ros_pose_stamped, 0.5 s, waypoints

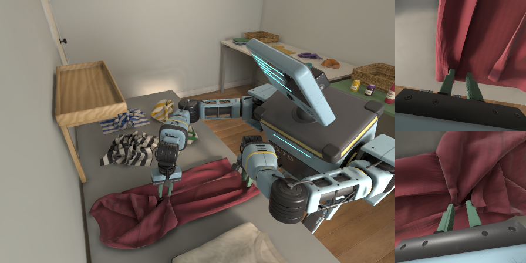R 598 -228 864, 14 -2 -99, 97 -21 14, 27. L 257 -108 845, -1 0 -100, -14 -99 0, 27. Base. Camera 845 396 1611, -45 -70 -56, -84 54 0
right_pose: {position: {x: 0.5982, y: -0.2276, z: 0.8641}, orientation: {x: 0.776, y: 0.627, z: 0.050, w: 0.052}}
right_gripper: {position: 0.0271}
left_pose: {position: {x: 0.2571, y: -0.1078, z: 0.8451}, orientation: {x: 0.997, y: -0.072, z: -0.006, w: 0.002}}
left_gripper: {position: 0.0267}
base: {forward: 0.0000, left: 0.0000, turn_left: 0.000}

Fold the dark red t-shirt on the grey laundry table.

right_pose: {position: {x: 0.5826, y: -0.2398, z: 0.9359}, orientation: {x: 0.792, y: 0.607, z: 0.052, w: 0.049}}
right_gripper: {position: 0.0301}
left_pose: {position: {x: 0.2766, y: -0.0855, z: 0.9100}, orientation: {x: 0.997, y: -0.076, z: 0.000, w: 0.001}}
left_gripper: {position: 0.0297}
base: {forward: 0.0000, left: -0.0001, turn_left: 0.000}
